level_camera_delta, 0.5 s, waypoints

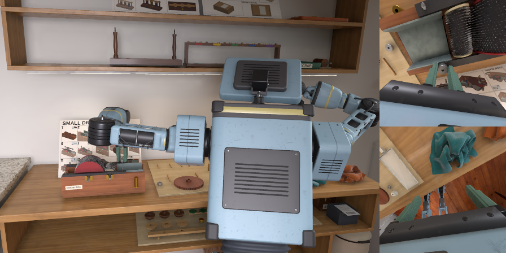R 495 374 1455, 0 100 0, 100 0 -10, 110. L -315 527 1465, -1 100 1, -96 -1 28, 24. Base. Camera 654, 1 24 97, 100 -2 0

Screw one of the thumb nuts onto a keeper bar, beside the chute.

R500500500 L501500500500618501495 B500500500
